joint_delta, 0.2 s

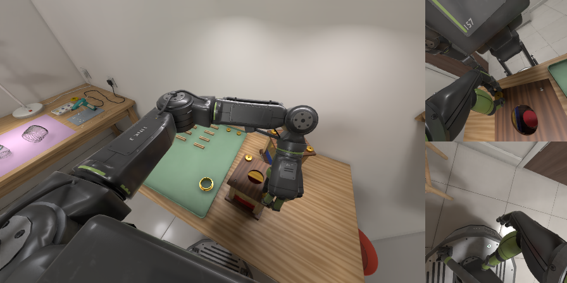R joints -35 14 -5 42 -93 8 -132, -63 -312 444, 37 52 -77, -37 -67 -64, 96, tips 15 -12 123, 21 106 124, 4 106 125, -13 107 122, -28 104 102. L joints 87 2 -87 87 124 -92 -88, 296 -75 1016, -1 0 -100, 100 10 -1, 14, tips 21 -33 124, 25 -63 126, 4 -62 125, -10 -41 57, -21 -41 52. Torso joints 456. Base. Head 19 48. Camera 95 23 1423, 63 22 -74, 32 -95 0

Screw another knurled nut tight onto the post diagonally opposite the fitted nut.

Ri500500500r500500500 L499482501482499467459486t495490497i499507498m501505498r500500500l500500500 B500500500
